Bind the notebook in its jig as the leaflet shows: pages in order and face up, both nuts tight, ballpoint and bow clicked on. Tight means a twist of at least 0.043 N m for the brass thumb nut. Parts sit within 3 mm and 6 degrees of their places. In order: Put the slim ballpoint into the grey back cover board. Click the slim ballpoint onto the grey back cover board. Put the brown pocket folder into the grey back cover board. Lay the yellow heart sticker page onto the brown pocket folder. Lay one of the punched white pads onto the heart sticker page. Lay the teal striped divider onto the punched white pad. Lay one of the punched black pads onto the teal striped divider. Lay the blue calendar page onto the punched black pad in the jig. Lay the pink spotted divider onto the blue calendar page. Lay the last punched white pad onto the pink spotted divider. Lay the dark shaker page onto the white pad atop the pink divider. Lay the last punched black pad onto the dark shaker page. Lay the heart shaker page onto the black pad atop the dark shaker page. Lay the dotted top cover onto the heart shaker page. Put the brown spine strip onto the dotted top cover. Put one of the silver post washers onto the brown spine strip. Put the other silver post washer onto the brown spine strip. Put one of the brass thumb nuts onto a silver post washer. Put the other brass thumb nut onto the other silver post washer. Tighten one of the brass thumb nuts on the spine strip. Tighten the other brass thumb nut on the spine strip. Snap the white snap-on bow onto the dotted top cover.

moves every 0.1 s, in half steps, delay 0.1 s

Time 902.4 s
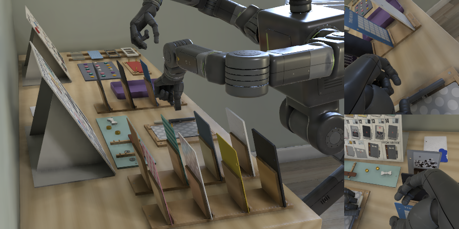C519 R481580656539573444408532478026t515526624i524567625m506567625r490540566l479539560e539559742 L500620608500600500528500404014t517473607i517432608m506457574r490460566l479460558e541568515

L503496498
hold
L502498499l501501501
Lt500501501i500499502m500500501
Lt500506509i500491511m499499512
Lt500519517i500477517m498486535
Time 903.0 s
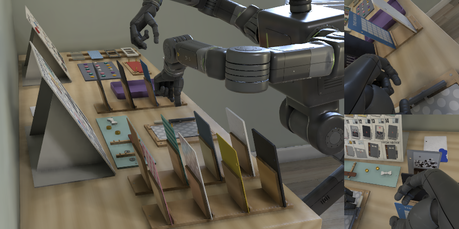C519 R481580656539573444408532478026t515526624i524567625m506567625r490540566l479539560e539559742 L500619608500600500528500404015t517474608i517431610m506457575r490460566l479461560e541568515

Lt499530515i504469513m499463546
Lt500530506i505477504m501443535
Lt498519500i506490500m502459516
Li504495499m501474502
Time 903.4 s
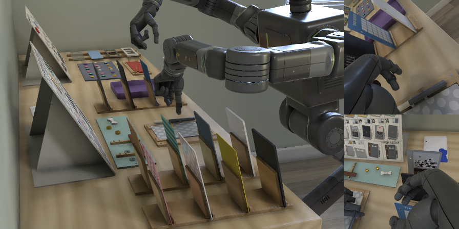C519 R481580655539573444408532478026t515526624i524567625m506567625r490540566l479539560e539559742 L500619608500600500528500404087t517507624i521399626m505411626r490460566l479461560e541568515

Lt498503499m500489499
Lm500493499
hold
R505498492 L500494493500498500500t500492502i500504501m500504500
